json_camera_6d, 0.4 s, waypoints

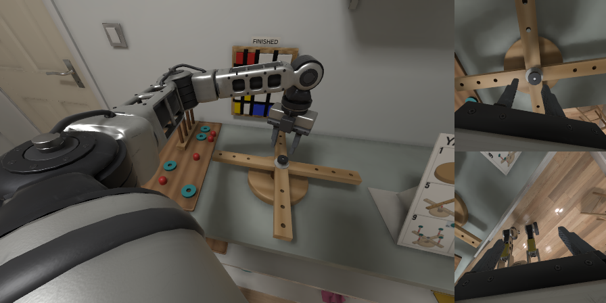R 361 161 130, 0 75 66, 65 50 -57, 110. L 170 -16 490, 0 75 67, 83 37 -42, 47. Base. Head 49 41. Camera 477, 0 -75 -66
{"right": {"position": [0.361, 0.161, 0.130], "rotation": [0.757, -0.432, 0.490, 0.653, 0.501, -0.568], "gripper": 0.110}, "left": {"position": [0.170, -0.016, 0.490], "rotation": [0.559, -0.554, 0.616, 0.829, 0.370, -0.419], "gripper": 0.047}, "base": [0.000, 0.000, 0.000], "head": [0.859, 0.721]}

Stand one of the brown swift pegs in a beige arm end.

{"right": {"position": [0.360, 0.162, 0.131], "rotation": [0.757, -0.432, 0.490, 0.653, 0.501, -0.568], "gripper": 0.110}, "left": {"position": [0.050, -0.072, 0.524], "rotation": [0.406, -0.649, 0.643, 0.913, 0.267, -0.307], "gripper": 0.047}, "base": [0.000, 0.000, 0.000], "head": [0.859, 0.721]}
